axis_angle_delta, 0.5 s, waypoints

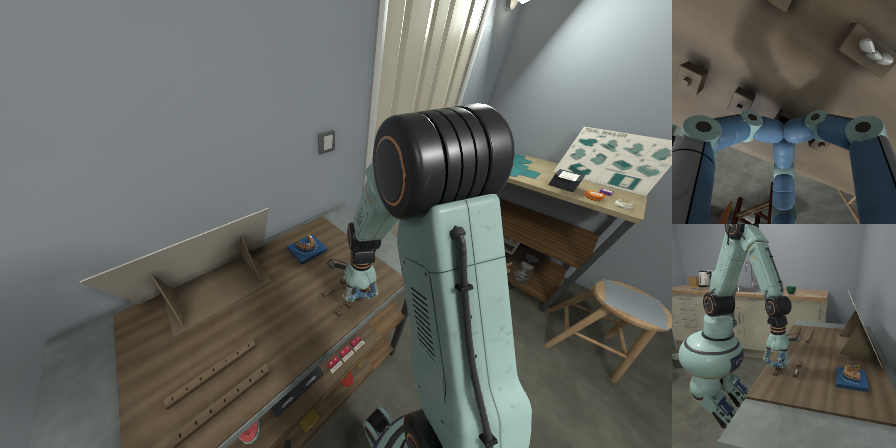R 321 -173 29, -1 0 -100, 0 -100 0, 0, tips 0 -8 133, 7 4 133, -7 4 133. Base. Camera 41 154 650, 60 -51 -61, -64 -77 0

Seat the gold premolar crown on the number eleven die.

position: 0.0 0.0 0.8; gripper: 0.0; thumb: 0.0 0.2 -0.1; index: -0.3 -0.2 -0.2; middle: 0.2 -0.1 -0.2
base: 0.0 0.0 0.0
